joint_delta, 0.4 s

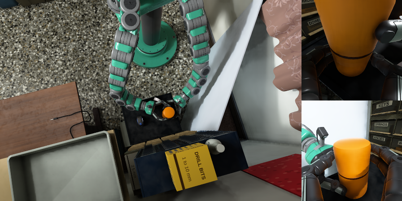R joints 5 34 18 15 93 32 -70, 749 -254 623, 66 75 0, 75 -66 0, 69, tips 0 -41 145, 12 44 147, -12 44 147. L joints -37 35 14 11 104 21 -52, 755 -237 554, 30 -88 -37, -95 -32 0, 68, tips 0 42 145, 12 -43 147, -12 -43 147. Camera 810 -403 1859, -14 7 -99, 44 90 0

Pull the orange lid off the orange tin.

R502484518512488493489485t500534491i500472495m500472495 L500500500500501500500485t500483497i500515498m500515498
